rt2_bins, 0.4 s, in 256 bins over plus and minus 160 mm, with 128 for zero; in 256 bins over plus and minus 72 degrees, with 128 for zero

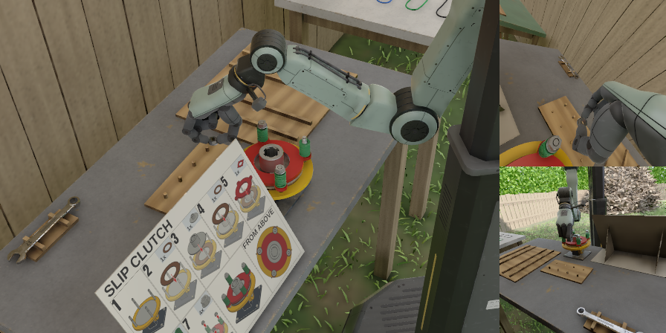R 162 562 150, 0 4 -100, 19 98 4, 7, tips 22 37 129, 24 72 131, 8 54 78, -13 50 69. Base. Camera -979 540 1149, 72 -3 -69, -11 -99 -6

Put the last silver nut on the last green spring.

0 119 39 138 127 128 154 255 128 128 128 128 128 128 128 128 128 128 128 128 128 128 128
